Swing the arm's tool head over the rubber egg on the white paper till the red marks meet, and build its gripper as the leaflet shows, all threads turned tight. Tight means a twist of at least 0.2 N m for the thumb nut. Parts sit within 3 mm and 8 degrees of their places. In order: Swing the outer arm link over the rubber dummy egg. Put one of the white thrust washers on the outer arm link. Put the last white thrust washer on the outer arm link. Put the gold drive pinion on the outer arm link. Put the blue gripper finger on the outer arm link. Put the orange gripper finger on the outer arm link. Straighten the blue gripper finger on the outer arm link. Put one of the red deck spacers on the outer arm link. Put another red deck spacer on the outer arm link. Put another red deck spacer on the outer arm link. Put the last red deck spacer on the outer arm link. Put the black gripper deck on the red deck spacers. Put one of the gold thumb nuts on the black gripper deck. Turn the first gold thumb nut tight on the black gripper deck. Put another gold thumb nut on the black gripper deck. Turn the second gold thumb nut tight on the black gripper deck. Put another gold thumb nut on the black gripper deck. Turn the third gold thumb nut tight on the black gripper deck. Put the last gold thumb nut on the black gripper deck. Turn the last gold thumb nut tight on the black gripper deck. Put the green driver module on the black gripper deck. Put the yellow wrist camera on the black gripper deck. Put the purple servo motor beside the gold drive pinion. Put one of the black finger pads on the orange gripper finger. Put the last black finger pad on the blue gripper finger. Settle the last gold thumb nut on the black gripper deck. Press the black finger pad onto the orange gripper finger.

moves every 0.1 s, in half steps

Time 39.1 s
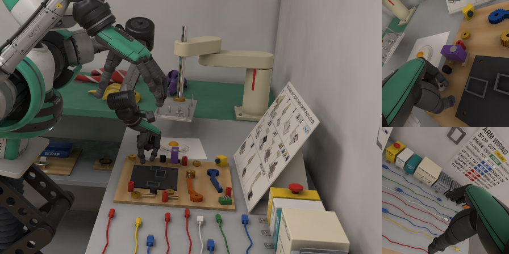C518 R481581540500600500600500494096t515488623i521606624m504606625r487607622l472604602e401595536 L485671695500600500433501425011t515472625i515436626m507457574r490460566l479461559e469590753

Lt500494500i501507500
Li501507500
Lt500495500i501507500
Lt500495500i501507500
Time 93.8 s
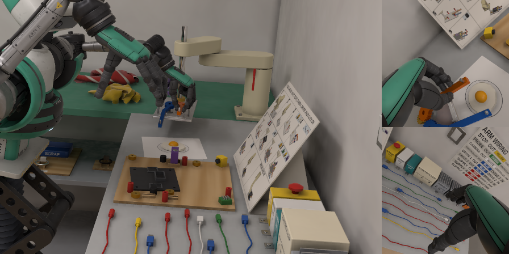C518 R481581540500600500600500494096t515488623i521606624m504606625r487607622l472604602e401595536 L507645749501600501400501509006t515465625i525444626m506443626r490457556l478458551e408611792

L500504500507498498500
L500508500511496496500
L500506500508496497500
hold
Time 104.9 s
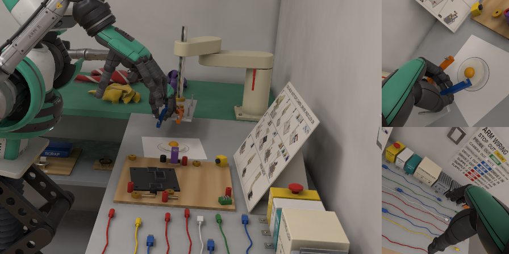C518 R481581540500600500600500494096t515488623i521606624m504606625r487607622l472604602e401595536 L491653750503598519400501508010t515468624i523443625m507442626r490460566l479461560e395617790

Li500505500
Li500505500
Lt501494499i500502499m500502499
Lt502485496i499504498m499506498r500500498l500499498
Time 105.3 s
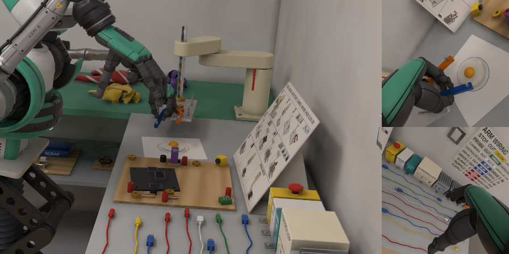C518 R481581540500600500600500494096t515488623i521606624m504606625r487607622l472604602e401595536 L491653750503598519400501508010t515469624i524446626m506442625r490460566l479461560e395617790

Lt503477492i498507496m499509496r500500497l501500497
Lt502478492i497510496m499510496
Lt502479492i497512495m500511495r500500497l501499497
L500494503492498501500r500500497l501500498
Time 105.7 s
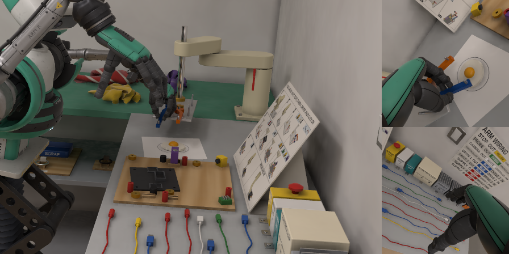C518 R481581540500600500600500494096t515488623i521606624m504606625r487607622l472604602e401595536 L491653750503598519400501508007t515466624i523445625m506443625r490460563l479461556e395617790

L502488504484494500500l500500498
L503484505482490500500r500500497l500500498
L503486505480490502500e495514496
L503486505480492502500r500499497l500499498
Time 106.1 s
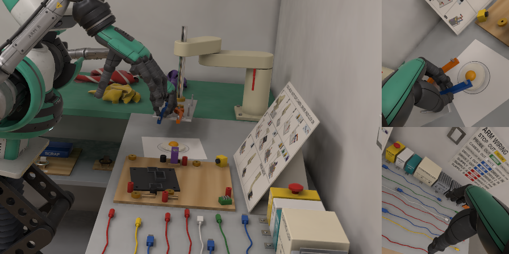C518 R481581540500600500600500494096t515488623i521606624m504606625r487607622l472604602e401595536 L492651751501600506400501502007t515466624i523445625m507443625r490460559l479460554e394619790

L502486507480492502500
L502486507482492500500
L503486505482492500500r499499498l500499499
L503486505480492502500
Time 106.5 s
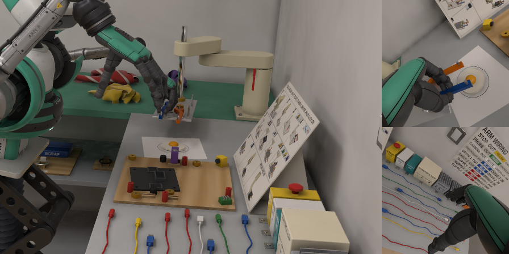C518 R481581540500600500600500494096t515488623i521606624m504606625r487607622l472604602e401595536 L492648751501600492400501496007t515466624i523445625m507444625r490459557l479459552e392621789

L502486507483492501500
L502492504489494501500
L502496501
hold
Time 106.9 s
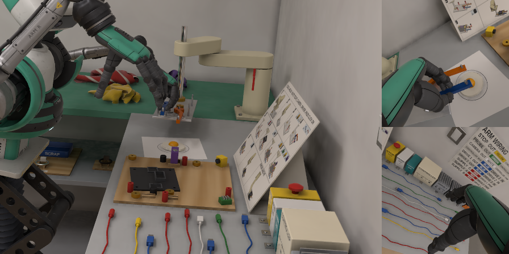C518 R481581540500600500600500494096t515488623i521606624m504606625r487607622l472604602e401595536 L493646752501599483400500492007t515466624i523445625m507444625r490458556l478459552e391622789

hold
L497502500503508500500
L494502500505516497500e493510496
hold
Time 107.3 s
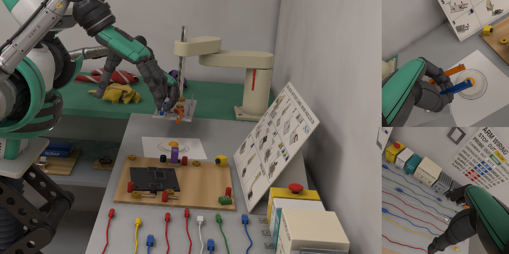C518 R481581540500600500600500494096t515488623i521606624m504606625r487607622l472604602e401595536 L492646752501599485400501498007t515466624i523445625m507444625r490458556l478459552e391622789

hold
L500500500
hold
hold
L500502500503502500500
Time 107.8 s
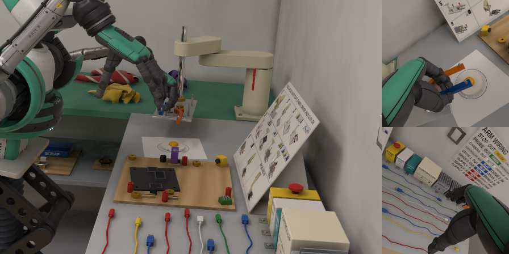C518 R481581540500600500600500494096t515488623i521606624m504606625r487607622l472604602e401595536 L492647752501599486400501500007t515466624i523445625m507444625r490458556l478459552e391623788

L498502499
L500502497503502500500
L500504500
L500506500
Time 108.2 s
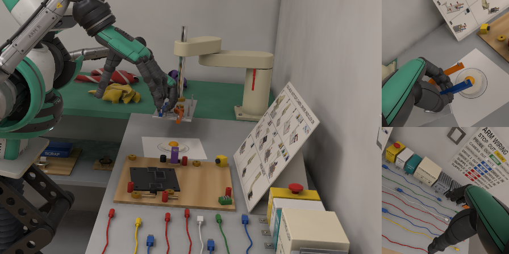C518 R481581540500600500600500494096t515488623i521606624m504606625r487607622l472604602e401595536 L492648752501599488400501501007t515466624i523445625m507444625r490458556l478459552e391622789

L500506500
L500504500
L498504499
L498504499
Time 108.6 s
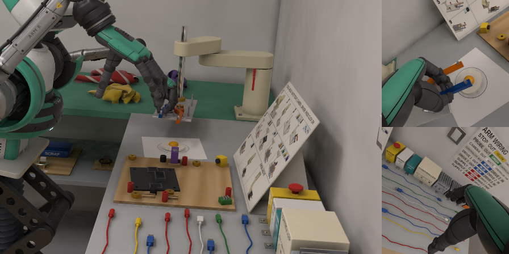C518 R481581540500600500600500494096t515488623i521606624m504606625r487607622l472604602e401595536 L492649752501599488400501501007t515466624i523445625m507444625r490458556l478459552e390623788

hold
hold
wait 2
L500502500498500499500
L500504500
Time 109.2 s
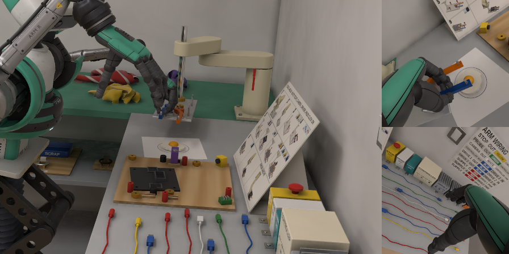C518 R481581540500600500600500494096t515488623i521606624m504606625r487607622l472604602e401595536 L492649752502599487400502501007t515466624i523445625m507444625r490458556l478459552e390623788

L500506500
L500506500
L500506500
L500506500
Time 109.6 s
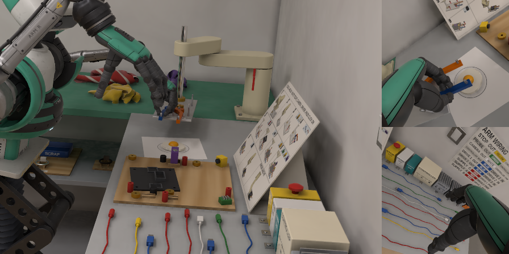C518 R481581540500600500600500494096t515488623i521606624m504606625r487607622l472604602e401595536 L492651752502599487400502501007t515466624i523445625m507444625r490458556l478459552e389623788

L500504500
L500502500
L500502500
hold
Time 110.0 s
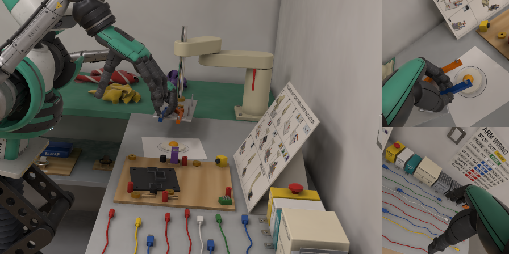C518 R481581540500600500600500494096t515488623i521606624m504606625r487607622l472604602e401595536 L492652752502599487400502501007t515466624i523445625m507444625r490458556l478459552e389623788

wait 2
Lt501489497i499506498m499506497r500499500
Lt501500500i500501500m500501500r500500499
Lt500501500i500499500m500499500r500501500
Lt500501500i500498500m500498500r500501500
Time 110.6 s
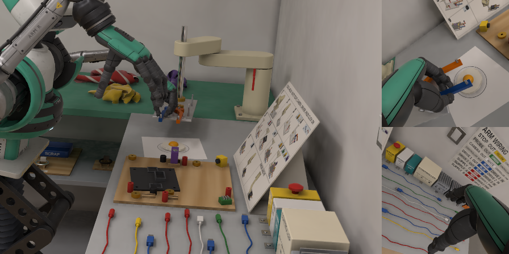C518 R481581540500600500600500494096t515488623i521606624m504606625r487607622l472604602e401595536 L492652752502599487400502501009t515468624i524444626m507443625r490458556l478459552e389623788

Lt500501500i500497500m500497500
Lt500502500i500497500m500497500r500499500
Lt500504500i500496500m500496500
Lt500503500i500495500m500496500r500500502l500501502
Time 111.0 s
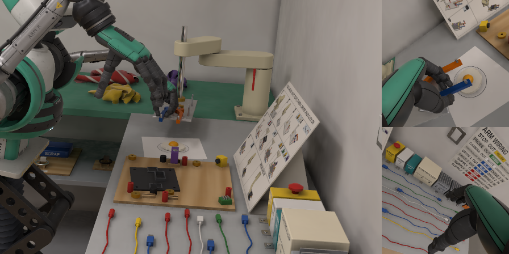C518 R481581540500600500600500494096t515488623i521606624m504606625r487607622l472604602e401595536 L492652752502599487400502501015t515470624i523441626m507439625r490458556l478459552e389623788

Lt499500500r500500504
Lt500499500i500497500m499498500r500501503l500502505
L500490500t500503500i500494500m499495500r500501506l500500504
L500470500i500495500l500500503e510504501
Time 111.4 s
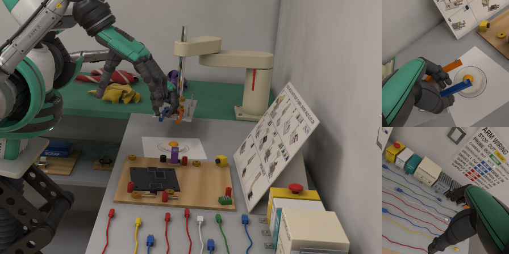C518 R481581540500600500600500494096t515488623i521606624m504606625r487607622l472604602e401595536 L492651752502599487400502501020t515471624i523436626m507436625r490459561l478460556e389623788

L501454496r500500504l501500502
L503450490r500500502
L508464472r500500502l500500502
L516482445l500500502
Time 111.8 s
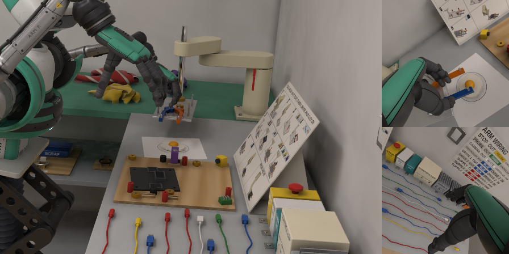C518 R481581540500600500600500494096t515488623i521606624m504606625r487607622l472604602e401595536 L493642749502599487400502501027t515474624i524432626m506432625r490460565l479460558e394621790

L522496422502500501500
L527502407
L529504401503498500500
L529502398503498500500
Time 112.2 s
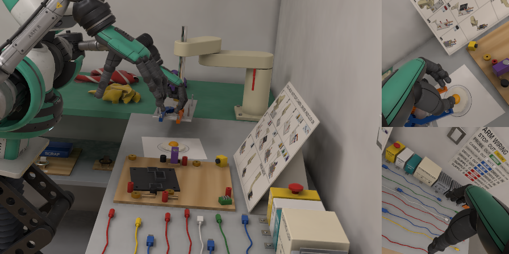C518 R481581540500600500600500494096t515488623i521606624m504606625r487607622l472604602e401595536 L499642731501599489400501500027t515475624i524432626m506432625r490460566l478460560e409608792

L528502397503498500500
L526502399503498500500e610422467
L520504396503498500500e607420455
L515506397503498500500
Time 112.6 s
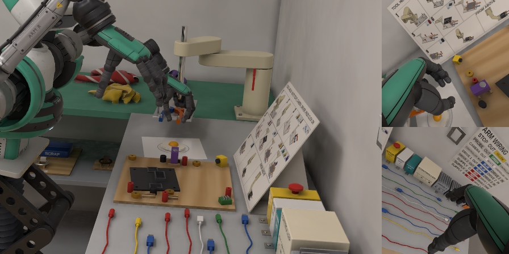C518 R481581540500600500600500494096t515488623i521606624m504606625r487607622l472604602e401595536 L504642709501600491400501499027t515475624i524432626m506432625r490460566l478460560e433592786

L505510396503498500500
L495510395503498500500
L485512398503498500500e583456416
L475514400e573464412
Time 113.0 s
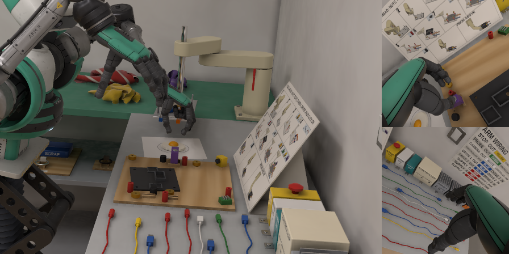C518 R481581540500600500600500494096t515488623i521606624m504606625r487607622l472604602e401595536 L504645687501600494400501497027t515475624i524432626m506432625r490460566l478460560e453581770

L466518405503500500500e564470410
L456520407503498500500
L449522412503498500500
L443522416503498500500
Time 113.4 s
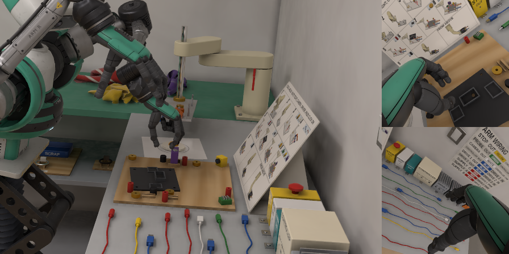C518 R481581540500600500600500494096t515488623i521606624m504606625r487607622l472604602e401595536 L495649667501600496400501496027t515475624i524432626m506432625r490460566l478460560e466576750

L437522420
L436524421502500501500
L439524424503500503500
L443526428504498501500
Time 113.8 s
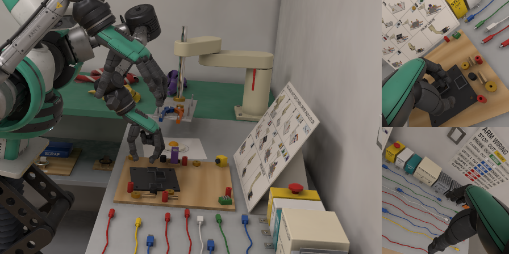C518 R481581540500600500600500494096t515488623i521606624m504606625r487607622l472604602e401595536 L482654650500600499400500495027t515475624i524432626m506432625r490460566l478460560e473576728

L456528444e508508414
L473530467
L487524484
hold
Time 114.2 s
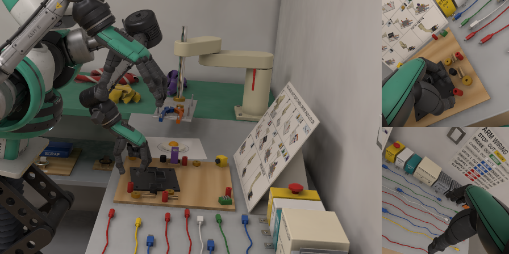C518 R481581540500600500600500494096t515488623i521606624m504606625r487607622l472604602e401595536 L476660642500600500400500494027t515475624i524432626m506432625r490460566l478460560e474578715

hold
hold
hold
L501516498
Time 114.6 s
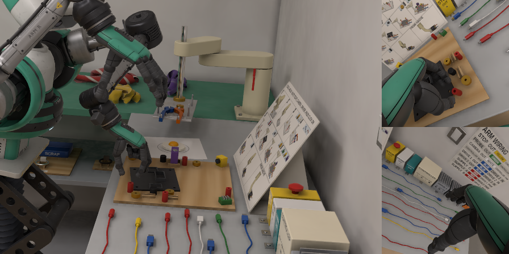C518 R481581540500600500600500494096t515488623i521606624m504606625r487607622l472604602e401595536 L476661642500600500400500494027t515475624i524432626m506432625r490460566l478460560e474579715

L503534497502500501500
L503540497
L501534498
L500518500
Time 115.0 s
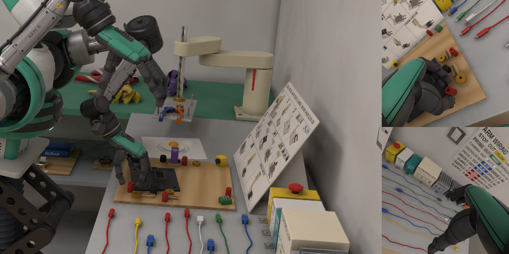C518 R481581540500600500600500494096t515488623i521606624m504606625r487607622l472604602e401595536 L476668641500600500400500494027t515475624i524432626m506432625r490460566l478460560e475582712

L499506502
hold
Lt500498500i500504500m500502500
Lt500495500i500506500m500504500
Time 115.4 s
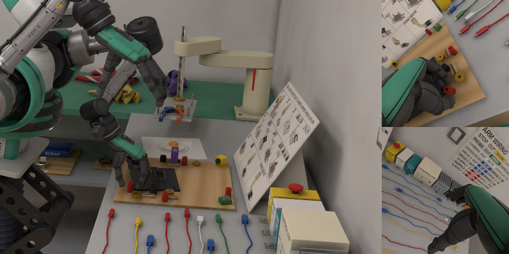C518 R481581540500600500600500494096t515488623i521606624m504606625r487607622l472604602e401595536 L476669641500600500400500494027t515474624i524433626m506432625r490460566l478460560e475583712

Li500506500m500504500
Lt500496500i500506499m500504500
Lt500496500i500506500m500504500
Li500505500m500504500
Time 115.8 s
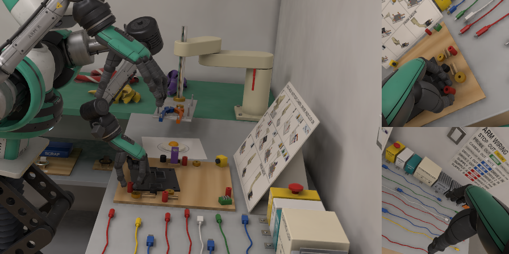C518 R481581540500600500600500494096t515488623i521606624m504606625r487607622l472604602e401595536 L476669641500600500400500494015t515469624i524440625m506438625r490460566l478460560e475583712

Lt500496500i500505500m500505500
Lt500501500i500501499m500505500
Lt500501500m500505500
Lm500505500
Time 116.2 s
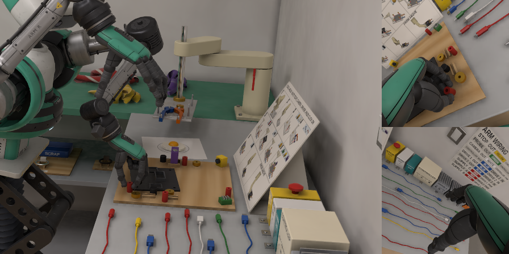C518 R481581540500600500600500494096t515488623i521606624m504606625r487607622l472604602e401595536 L476669641500600500400500494011t515469625i524443625m506443625r490460566l478460560e475583712

Lt501492498i499504499m500501499
Lt501483495i499508498m500504497r500500497l501500498
Li499507498
L500496500t501483495i498509497m499506497r500500497l501500497
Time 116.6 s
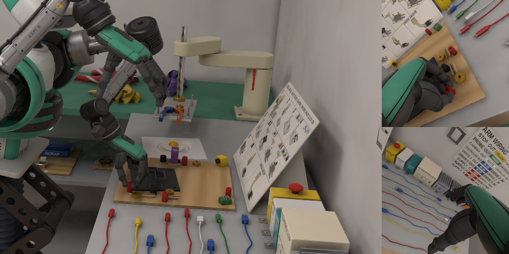C518 R481581540500600500600500494096t515488623i521606624m504606625r487607622l472604602e401595536 L476669641500600500400500494007t515465624i524444625m507444625r490460564l479460558e475583712

L500480506500498500500r500500497
L504462517500496500500i498509497m499507497r500500497l501500498
L513462540500488500500t502485494i498510496r500500497l500500498
L521468568501478498500t502484494i498511496r500500497l500500498
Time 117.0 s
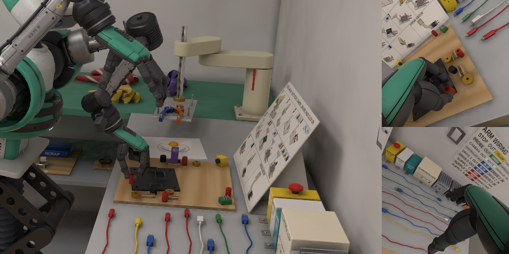C518 R481581540500600500600500494096t515488623i521606624m504606625r487607622l472604602e401595536 L477663645500600500400500490006t515464624i524443625m506444625r490460561l479460555e475579717

L528472587501472498500m500507496l500500498
L532472598500468500500t502482493i497511496m500508496r500499497l500499498
L532472601500468500500t502479492i497512495m500509495l500499498
L532470601500468500500l500499498
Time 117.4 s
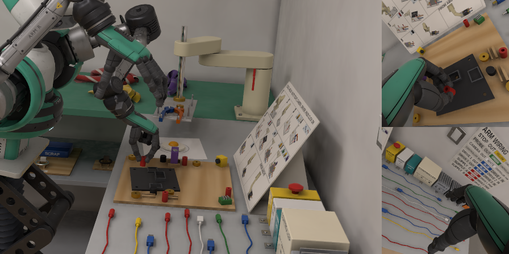C518 R481581540500600500600500494096t515488623i521606624m504606625r487607622l472604602e401595536 L484657665500600500405500469005t515464624i524444625m506444624r490459558l479459553e472576735

L530470600502466501500i497513495r499499499
L530472600503466500500l500499499
L532472601503468500500e458496580
L531472603503468500500r500499499l500499499e453498576
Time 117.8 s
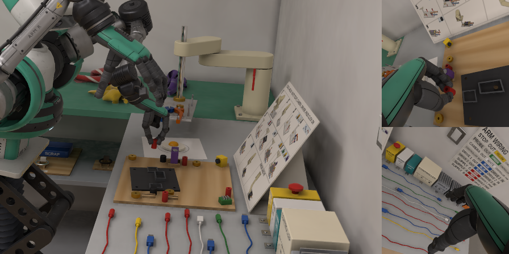C518 R481581540500600500600500494096t515488623i521606624m504606625r487607622l472604602e401595536 L490651686500600500415500447006t515464624i524444625m506444624r490458557l478458551e464575753

L531474603500468500500e449506575
L531474603501466498500e450510568
L531476603503466500500e451512561
L529476601503468500500
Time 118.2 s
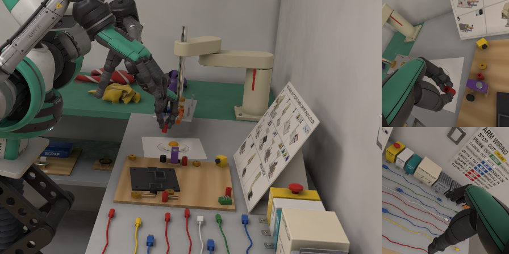C518 R481581540500600500600500494096t515488623i521606624m504606625r487607622l472604602e401595536 L496645708500600500430500428006t515464624i524444625m506444624r490458556l478458551e453577769

L528478603500468500500
L526480604501468498500
L528480606501470498500
L526480604503470500500
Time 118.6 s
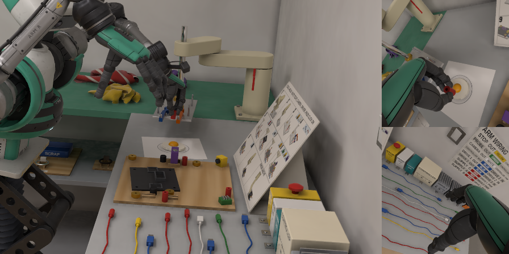C518 R481581540500600500600500494096t515488623i521606624m504606625r487607622l472604602e401595536 L502641730501600499448500415006t515464624i524444625m506444624r490458556l478458551e442583779

L526482604503468500500e464518527
L526484604501468498500e470518519
L525486606501470498500e472518518
L522486606503470500500
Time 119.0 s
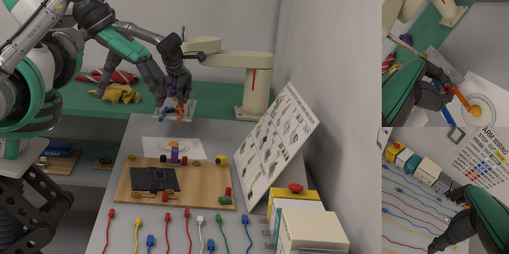C518 R481581540500600500600500494096t515488623i521606624m504606625r487607622l472604602e401595536 L507638752501600499469500405006t515464624i524444625m506444624r490458556l478458551e434588785

L524486605503470500500
L525486606501470498500t502480492i497514494m500508496r500499500
L525486606501470498500
L524486605501470498500
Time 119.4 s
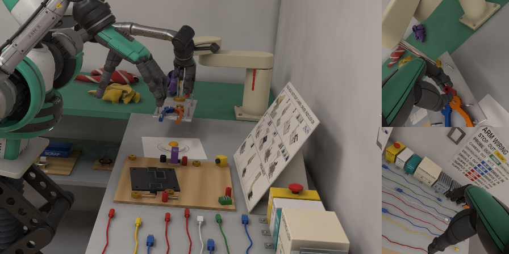C518 R481581540500600500600500494096t515488623i521606624m504606625r487607622l472604602e401595536 L512635775501600499490499400006t515465624i523444625m507444625r490457556l478458551e432590786

L522490598503470500500
L520494588503472500500e515490492
L515506563501482498500e511490493
L510516535501492498500
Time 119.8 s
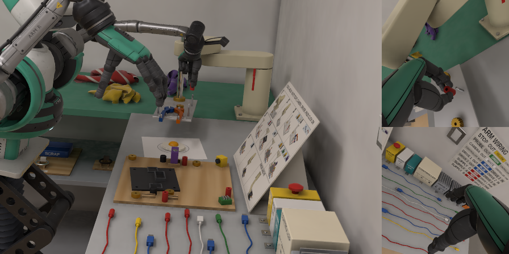C518 R481581540500600500600500494096t515488623i521606624m504606625r487607622l472604602e401595536 L515635793500600499509499400006t515465624i523444625m507444625r490457556l478458551e433589785

L505514512
hold
L500498500501500498500
hold
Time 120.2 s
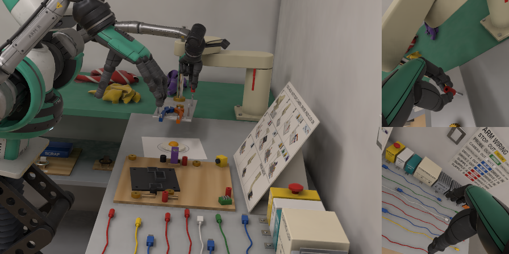C518 R481581540500600500600500494096t515488623i521606624m504606625r487607622l472604602e401595536 L516636795501600500510500401006t515465624i523444625m507444625r490457556l478458551e434589785

L500500500
L502504501500498500500
L500508503
hold
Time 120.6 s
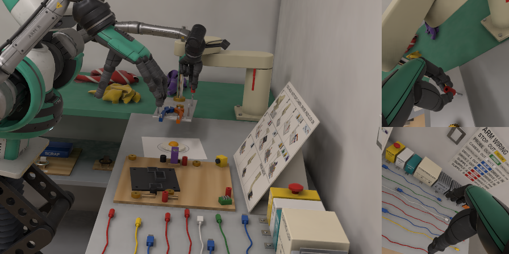C518 R481581540500600500600500494096t515488623i521606624m504606625r487607622l472604602e401595536 L516637795501600500511500401006t515465624i523444625m507444625r490457556l478458551e434590785

L499502502
hold
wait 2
L502500501
L500502503
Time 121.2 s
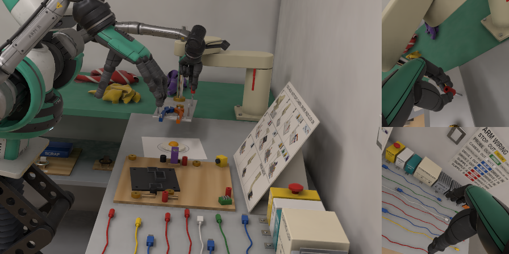C518 R481581540500600500600500494096t515488623i521606624m504606625r487607622l472604602e401595536 L516638796501600500511500401006t515465624i523444625m507444625r490457556l478458551e434590785

L500504500
L500506500
L500506500
L500508500
